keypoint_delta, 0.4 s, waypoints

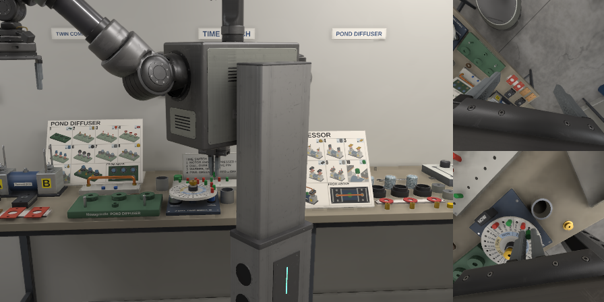R -47 464 1604, 0 100 1, 94 0 -35, 11. L -584 107 1230, 0 100 0, -76 0 -64, 110. Base. Camera 587, 0 23 97, 100 0 0

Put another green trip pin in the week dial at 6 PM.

R475507421511500494491500502 L500500500499501500499500500 B500500500
